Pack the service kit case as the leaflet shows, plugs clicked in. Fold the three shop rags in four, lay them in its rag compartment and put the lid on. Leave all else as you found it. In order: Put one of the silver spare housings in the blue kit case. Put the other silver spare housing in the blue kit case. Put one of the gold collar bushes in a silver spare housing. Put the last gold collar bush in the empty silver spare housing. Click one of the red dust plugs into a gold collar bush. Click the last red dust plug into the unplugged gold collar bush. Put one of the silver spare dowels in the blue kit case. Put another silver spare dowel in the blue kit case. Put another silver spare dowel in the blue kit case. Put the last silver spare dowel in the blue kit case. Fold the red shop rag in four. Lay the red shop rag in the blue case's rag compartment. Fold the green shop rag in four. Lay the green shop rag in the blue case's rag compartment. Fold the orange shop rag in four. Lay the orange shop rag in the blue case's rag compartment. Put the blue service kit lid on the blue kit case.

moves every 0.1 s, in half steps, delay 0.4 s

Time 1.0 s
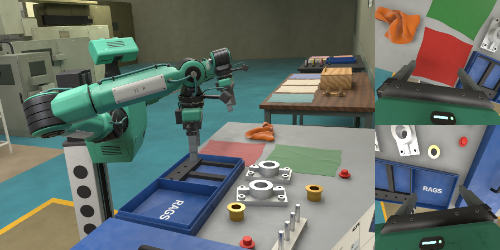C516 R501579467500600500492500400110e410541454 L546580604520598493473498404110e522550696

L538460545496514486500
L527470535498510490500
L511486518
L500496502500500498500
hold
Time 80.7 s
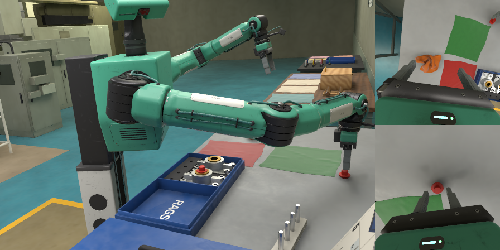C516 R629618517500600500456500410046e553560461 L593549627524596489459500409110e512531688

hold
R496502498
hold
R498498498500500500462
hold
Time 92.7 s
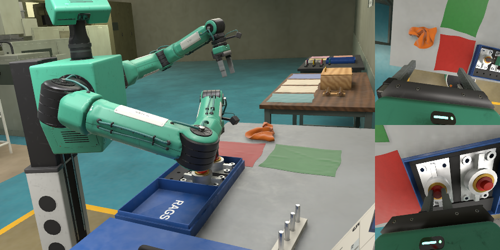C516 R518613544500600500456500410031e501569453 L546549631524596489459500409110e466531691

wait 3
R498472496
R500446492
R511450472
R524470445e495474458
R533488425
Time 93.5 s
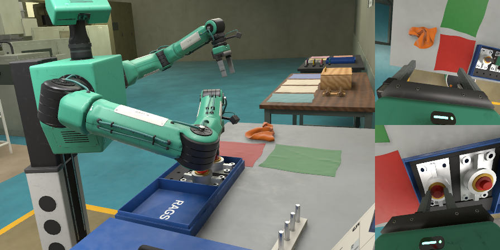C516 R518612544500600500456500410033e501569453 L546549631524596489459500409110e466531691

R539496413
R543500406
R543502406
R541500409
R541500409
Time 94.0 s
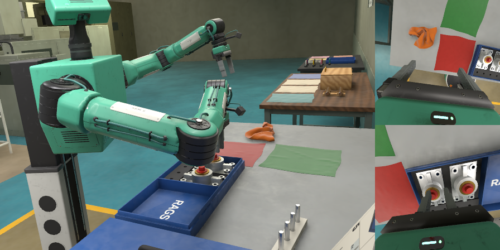C516 R523603534500600500456500410033e500563444 L546549631524596489459500409110e466531691

R543500406e470488447
R543502406e472486453
R541500409e473492459
R541502409e475494465
R541502409e477492469
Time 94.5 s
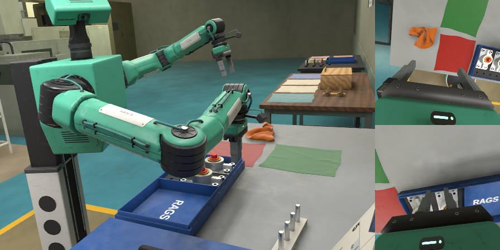C516 R536603509500600500456500410033e492562427 L546549631524596489459500409110e466531691

R543500406502500498500e479488471
R543500406
R541500407
R541500411
R541502411
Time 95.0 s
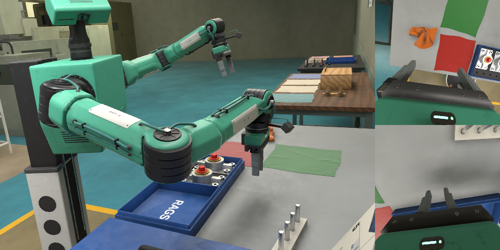C516 R548604484500600500456499410033e485559416 L546549631524596489459500409110e466531691

R537506415
R531510427
R519522457
R506532486
R500522498
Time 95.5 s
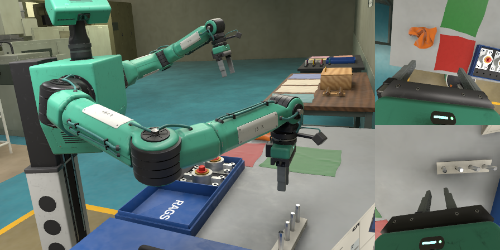C516 R561605458500600500456500410033e480557410 L546549630524596489459500409110e466531691

R498506500
hold
hold
R500506504
R502516510500500500503e510502512
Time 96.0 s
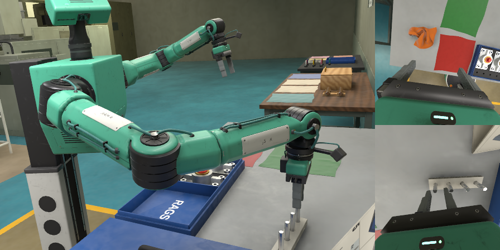C516 R566611448500600500456500410033e480558410 L546549630524597489459500409110e466531691

R500522508
R500520502500500500494
R498522500
R498522500
R498514498
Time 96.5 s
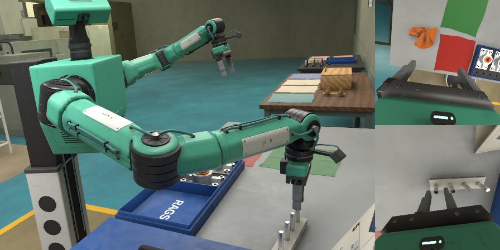C516 R566613449500600500456500410036e481559411 L546548630524596489459500409110e466531691

hold
hold
hold
R496498500500500500470
hold
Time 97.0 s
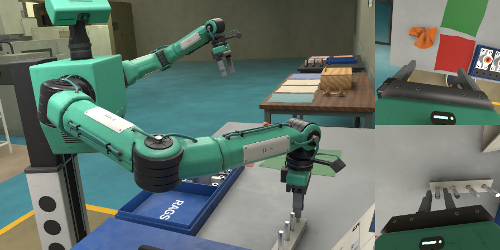C516 R567618450500600500456500410030e481561412 L546549630524597489459500409110e466531691

R498498500
hold
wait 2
R498490500
R498482500
R498478498
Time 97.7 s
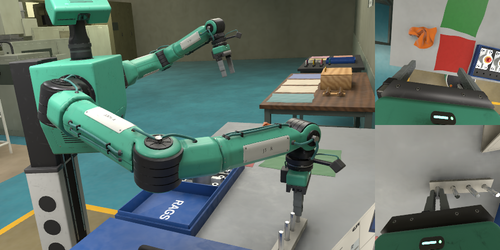C516 R567619450500600500456500410011e481561412 L546549630524597489459500409110e466531691

R498478498
R498478500
R498476500
R498454498
R496432500
R494428504e506468500
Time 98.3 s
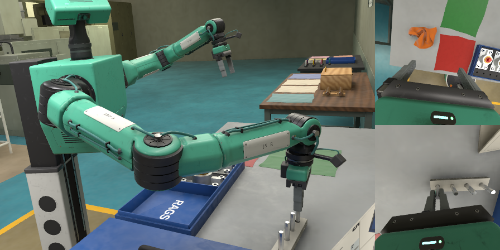C516 R567615450500600500456500410011e481560411 L546549630524597489459500409110e466531691

R488438514e508470502
R477454535
R464472557
R454486572
R449494580
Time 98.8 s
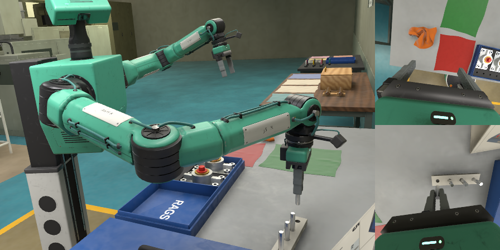C516 R566601450500600500456500410011e481554410 L546549630524597489459500409110e466531691

R447498584
R447500584
R447498582e517504519
R447498582
R447498582
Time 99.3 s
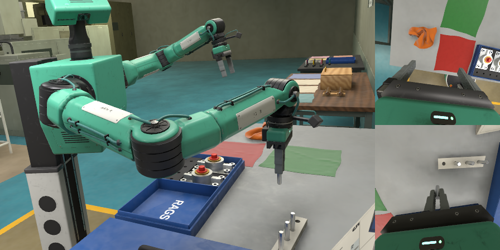C516 R556595466500600500456500410011e482553411 L546549630524597489459500409110e466531691

R447498584
R447498582
R447498582500500500500
R447498582
R449498582e534486549
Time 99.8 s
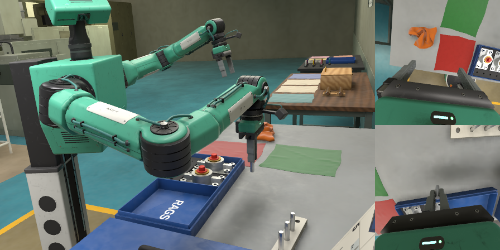C516 R542595489500600500456500410011e486555416 L546549630524597489459500409110e466531691

R447498582e534470547
R447496584e534482557
R447498582e532498565
R447498582500500500500
R447498582
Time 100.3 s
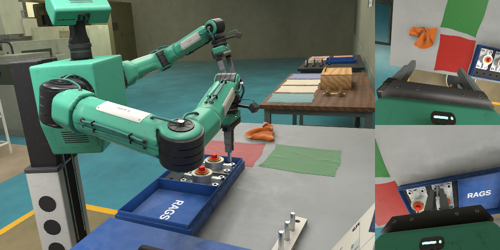C516 R528595512500600500456500410011e494556427 L546549631524597489459500409110e466531691

R447498582
R447498582e525496577
R447496582e525470577
R447498580e521470575
R451502576
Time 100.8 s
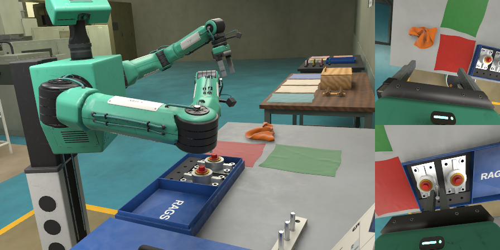C516 R515595533500600500456500410011e502554444 L546549631524597489459500409110e466531691

R466514551
R483526525
R492536506
R496540498
R498542498
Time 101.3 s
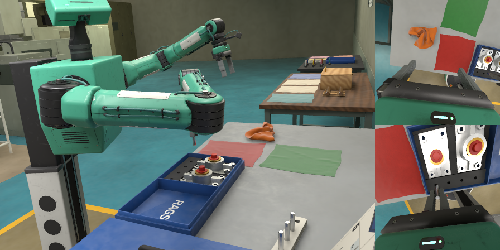C516 R499595558500600500456500410011e508550466 L546549631524596489459500409110e466532691

R498538498
R498522498
R498506498
hold
hold
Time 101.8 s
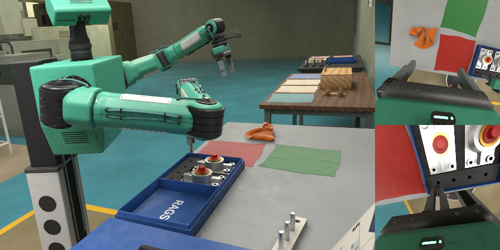C516 R497605562500600500456500410011e508556469 L546549630524597489459500409110e466532691

R496502498
R494508496
R494510494
R494510496
R496510496
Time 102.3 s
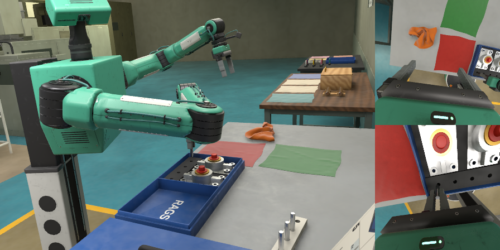C516 R497609562500600500456500410011e507558469 L546549631524596489459500409110e466532691

R498508498
R498504498
hold
hold
hold
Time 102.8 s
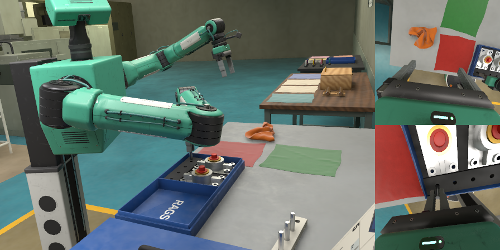C516 R496612561500600500456500410011e507560469 L546549631524596489459500409110e466532691

R498502498
R498504498
R498506498
R498506498
R498508498
R498506498
R498502498
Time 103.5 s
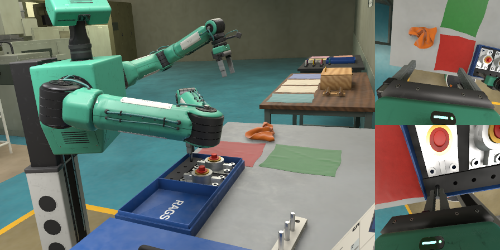C516 R496613561500600500456500410011e507560469 L546549631524596489459500409110e466532691

hold
hold
R498502498
R498506498
R498506498
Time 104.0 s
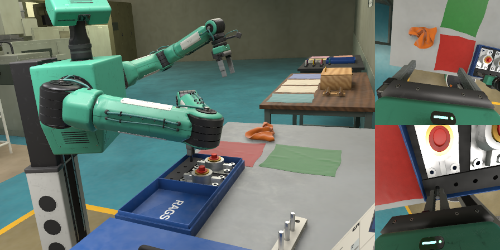C516 R496615561500600500456500410011e507562469 L546549631524596489459500409110e466532691

R498506498
R498508498
R498506498
R498502498
hold
hold
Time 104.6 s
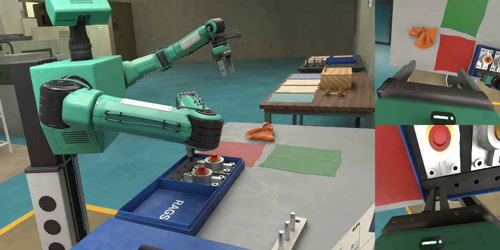C516 R496617561500600500456500410011e506563468 L546549631524596489459500409110e466532691

hold
R498500498
R498504498
R498504498
R498504498
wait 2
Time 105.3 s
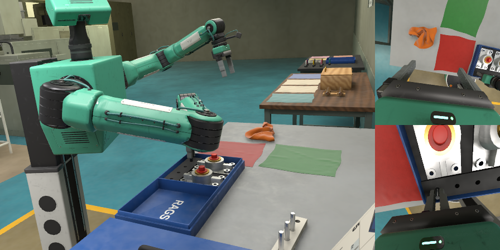C516 R496618561500600500456500410011e506563468 L546549631524596489459500409110e466532691

R498500498500502500514
R498498498500502500519
R498496498
R498494498
hold
hold
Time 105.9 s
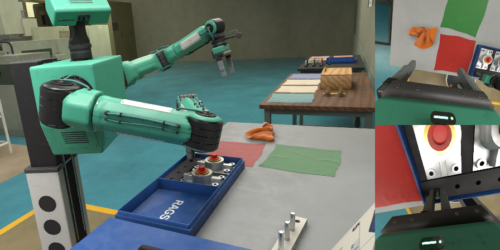C516 R496619561500600500456500410025e506564468 L546549631524596489459500409110e466532691

hold
R498470500e504478504
R498440498
R498430498
R500438492
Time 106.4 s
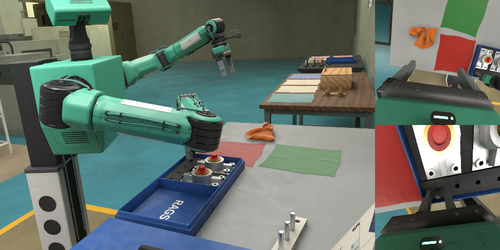C516 R496618561500600500455500411030e506564468 L546549631524596489459500409110e466532691

R513454470
R526472445
R535488425
R541498413
R545500408
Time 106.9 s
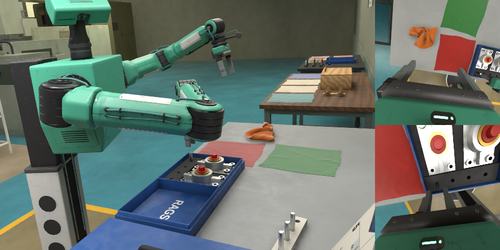C516 R497604560500600500455500411030e507556468 L546549631524596489459500409110e466531691

R543500408e473492413
R543500410e471488421
R545500410
R545500410
R543502408
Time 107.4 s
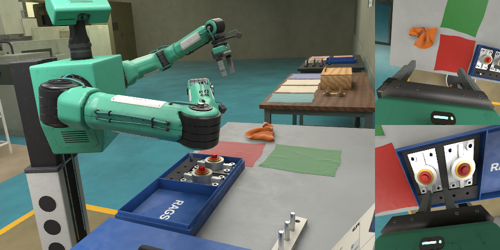C516 R508602538500600500455500411030e503554448 L546549630524596489459500409110e466531691

R543502408
R543500410
R543500410e464492449
R543500408500498500500e464490453
R543500408e467494459
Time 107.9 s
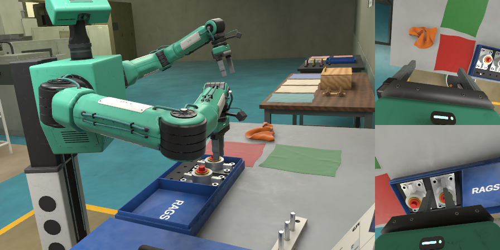C516 R521602514500600500455500411030e494552426 L546549631524596489459500409110e466531691

R543500410e469492463
R545500410
R545500410
R543500410
R543500412
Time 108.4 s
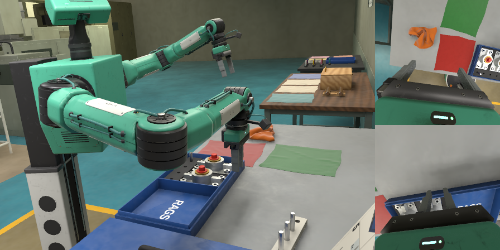C516 R534603489500600500456500410030e484550412 L546549631524597489459500409110e466531691

R543500410
R543500408e488494488
R543500410e492492492
R541502415500500498500e498498498
R536508429e502502502
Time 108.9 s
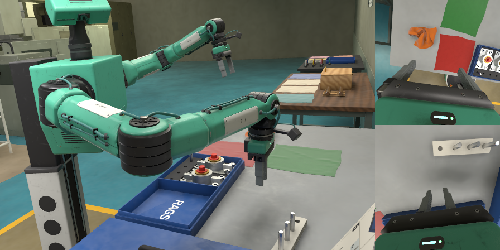C516 R547603465500600500456500410030e476549405 L546549630524596489459500409110e466531691

R526518445
R513528470
R502534490
R498522500
hold
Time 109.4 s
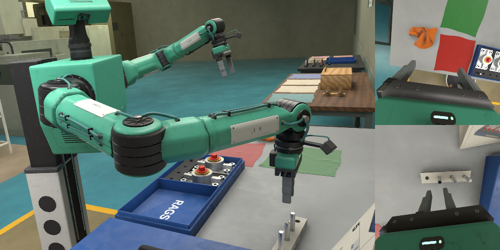C516 R559605442500600500456500410030e474548402 L546549630524597489459500409110e466531691

hold
hold
hold
R498510500
R498520500
R498522500
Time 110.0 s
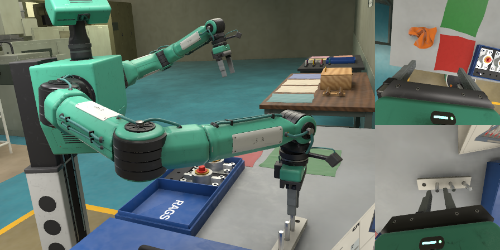C516 R560611440500600500456500410030e474551403 L546549630524596489459500409110e466531691

R500522500
R498522500
R496520500
R498512500
hold
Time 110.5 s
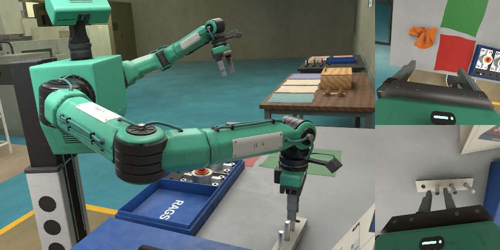C516 R560615440500600500456500410030e474552403 L546549630524597489459500409110e466531691

hold
R498498500500502500470
hold
hold
hold
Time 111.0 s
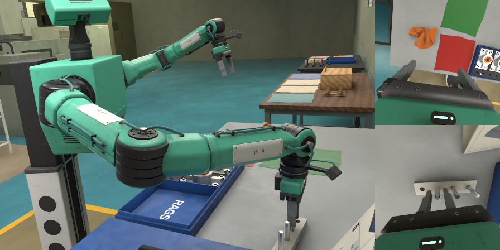C516 R560619440500600500456500410030e474554404 L546549630524597489459500409110e466531691

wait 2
R498490500
R498482500
R496478500
R496478500
R498478500
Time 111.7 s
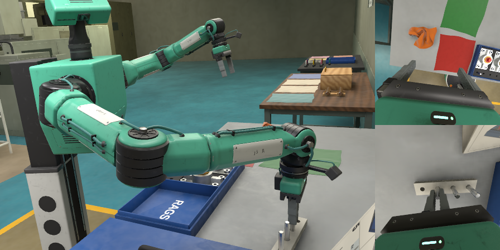C516 R560619440500600500455500410011e474554404 L546549630524597489459500409110e466531691

R500474500e504484502
R498452500
R496432500
R492428504
R488434514
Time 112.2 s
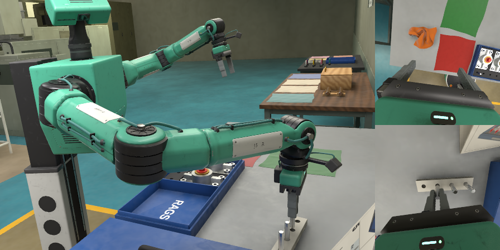C516 R560613440500600500455500411011e474552403 L546549630524597489459500409110e466531691

R475454537
R460474559
R451488574e500496500
R447496582e504500504
R445498584e508504508
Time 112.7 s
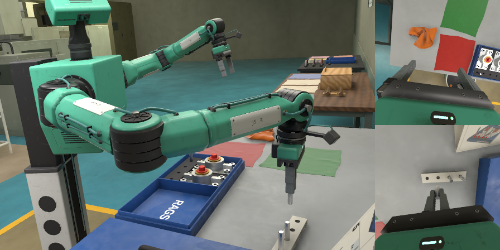C516 R558597443501600500455500411011e474546402 L546549630524597489459500409110e466531691

R445498586e514506513
R445498584e519506517
R445498584e521500517
R445498584
R445498584
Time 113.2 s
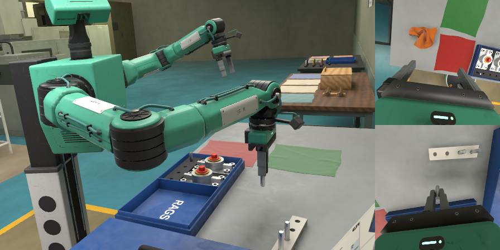C516 R545595464501600499455500411011e474545402 L546548630524597489459500409110e466531691

R445498584
R443500584
R443498584
R445498582
R445498584
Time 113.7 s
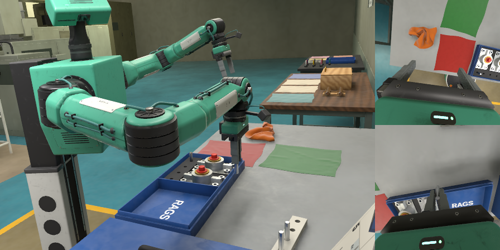C516 R530595488501600500455500411011e480546407 L546549630524597489459500409110e466532691

R445498584e542498559
R445498582500498500500
R445498582
R443498584
R443498582
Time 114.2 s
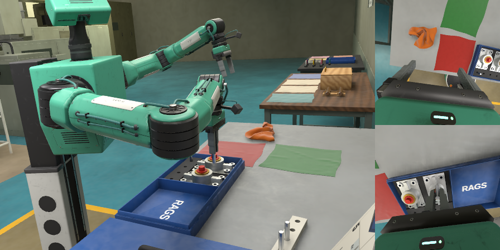C516 R514595511500600500455500411011e490548419 L546549631524597489459500409110e466532691

R443498582
R447500580
R454508568
R464518549
R479530525
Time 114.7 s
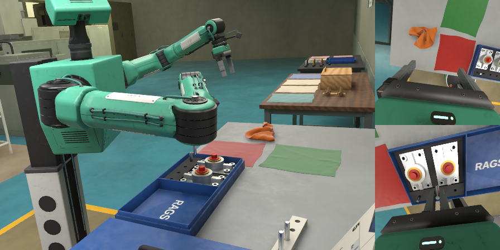C516 R499595534500600500456500410011e501548440 L546549631524597489459500409110e466531691

R492540508
R498546500
R498544498
R498536498
R498526498
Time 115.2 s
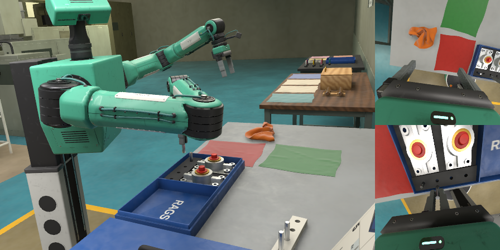C516 R490599548500600500456500410011e506551457 L546549631524596489459500409110e466531691

R498520498
R498516498
R498508498
R498502498
hold
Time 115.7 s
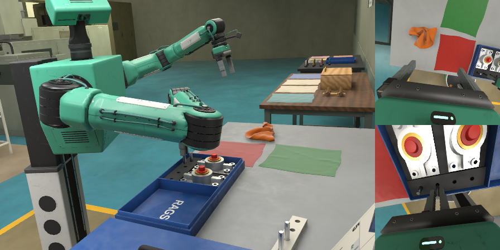C516 R490611549500600500456500410011e505558457 L546549631524596489459500409110e466531691

hold
R498498498
R498500498
R498502498
R500502498
R500504498
R498508498e500498502
R496508498
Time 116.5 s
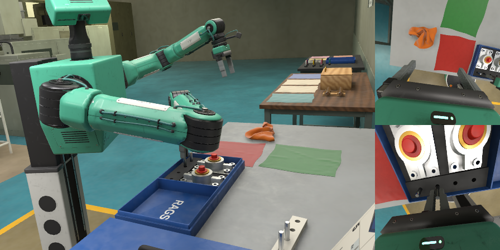C516 R490613549500600500456500410011e505559457 L546549631524596489459500409110e466531691

R498506498
hold
R498500498
hold
hold
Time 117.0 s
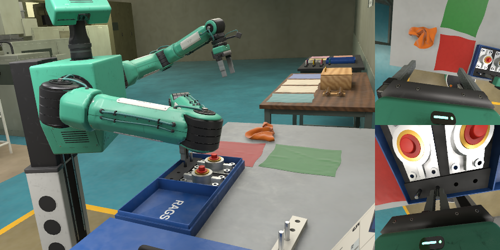C516 R490615549500600500456500410011e505559457 L546549631524596489459500409110e466531691

R498502498
R498508498
R498510498
R498508498
R498508498
R498510498
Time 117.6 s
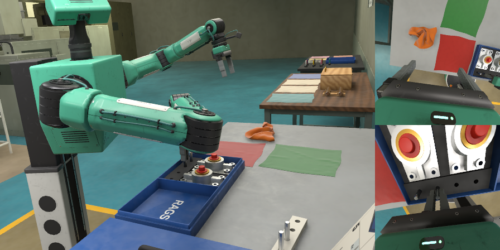C516 R490616549500600500456500410011e505560456 L546549631524596489459500409110e466531691

hold
hold
hold
R498500498498502500514
R498498498498502500519
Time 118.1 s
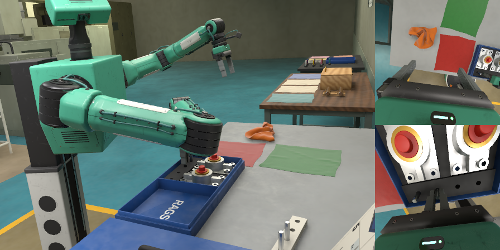C516 R490619548500600500456500410011e504562456 L546549631524596489459500409110e466531691

R498494498
hold
hold
hold
R498498498
hold
